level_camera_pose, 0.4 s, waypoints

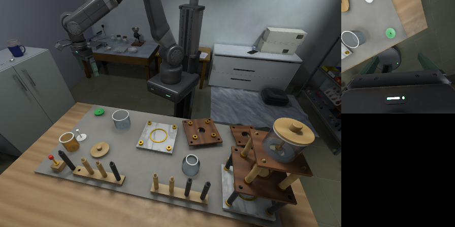R -422 395 759, 0 100 0, -82 0 57, 110. Base. Camera 655, 1 67 74, 100 -2 0
R394599440500600500418500557110 B500500500

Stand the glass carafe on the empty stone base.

R421606419500600500414500551094
